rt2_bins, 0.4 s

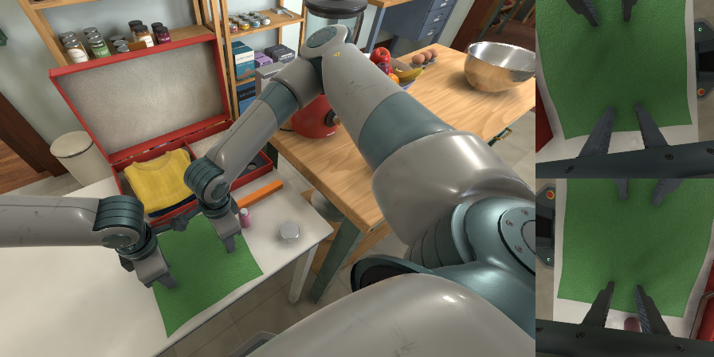R 428 -113 15, 0 -1 -100, 100 1 0, 40. L 428 49 14, 0 0 -100, -100 0 0, 40. Base. Camera 121 -43 625, 54 -36 -76, -55 -83 0

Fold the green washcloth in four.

0 128 128 127 128 128 128 175 128 128 127 128 128 128 175 128 128 128
